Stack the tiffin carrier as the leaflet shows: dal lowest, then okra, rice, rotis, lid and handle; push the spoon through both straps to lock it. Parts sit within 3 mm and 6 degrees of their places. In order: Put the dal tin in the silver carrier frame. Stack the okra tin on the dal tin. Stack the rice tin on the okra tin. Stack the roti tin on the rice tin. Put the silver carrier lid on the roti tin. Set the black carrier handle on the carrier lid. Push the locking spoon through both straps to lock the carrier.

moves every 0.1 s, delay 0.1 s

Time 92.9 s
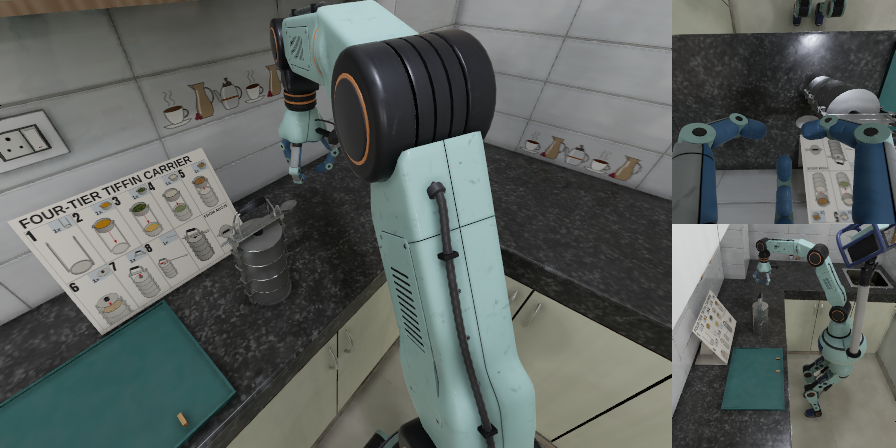C541 R483586390500600500404500472043t500471633i525514633m474515633e513522310

hold
hold
hold
hold
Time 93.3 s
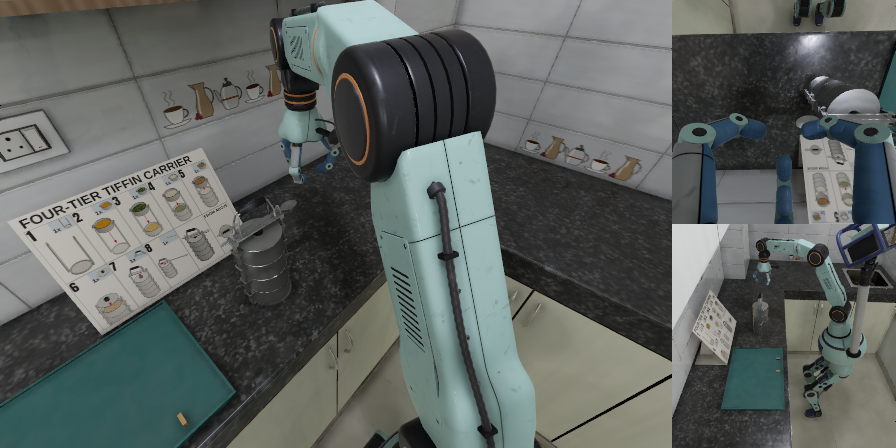C541 R483586390500600500404500472043t500471633i525514633m474515633e513522310

hold
hold
hold
hold
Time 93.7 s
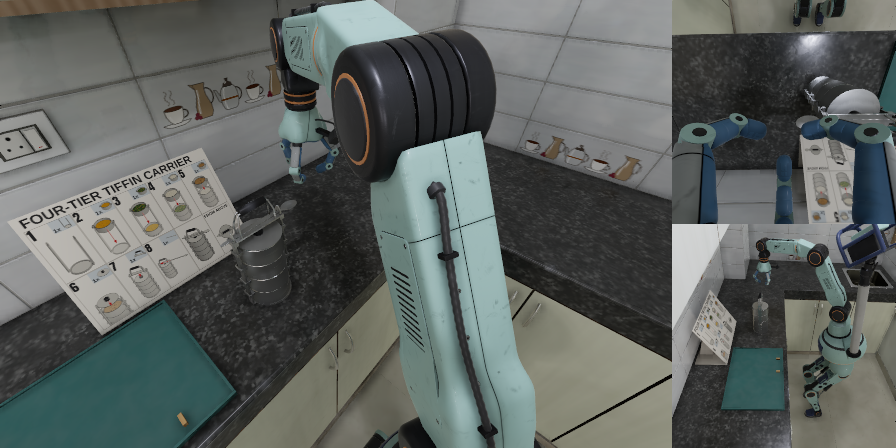C541 R483586390500600500404500472043t500471633i525514633m474515633e513522310

done
